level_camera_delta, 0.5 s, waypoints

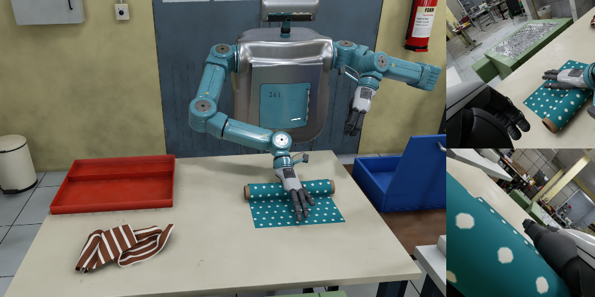R 205 708 939, 3 95 -30, 7 -30 -95, 30, tips 55 103 75, 27 143 97, 4 153 102. L 391 503 1099, -25 97 5, 18 0 98, 27, tips 15 -26 124, 21 -68 125, 4 -68 125. Base. Camera 685, -1 46 89, 100 2 0

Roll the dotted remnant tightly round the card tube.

R501505488499500500499t499501499i500500500m500500500 L500500500500500500501t500500500i501499500m500499501 B500500500
